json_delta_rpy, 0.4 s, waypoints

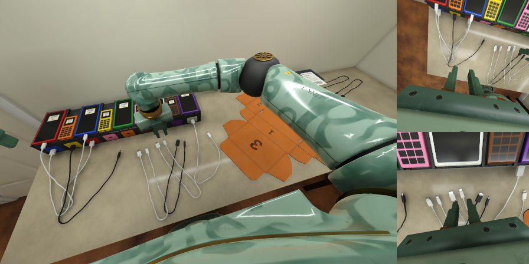R 490 39 837, 0 -1 -100, 18 -98 1, 20. L 411 330 1035, 1 0 -100, 0 -100 0, 25. Base. Camera 175 -19 1267, 54 -16 -83, -28 -96 0

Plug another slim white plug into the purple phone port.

{"right": {"position": {"x": -6.8, "y": 1.2, "z": -61.3}, "rotation": {"roll": 0.1, "pitch": -0.2, "yaw": 3.9}}, "left": {"position": {"x": -0.1, "y": -0.3, "z": 0.2}}}
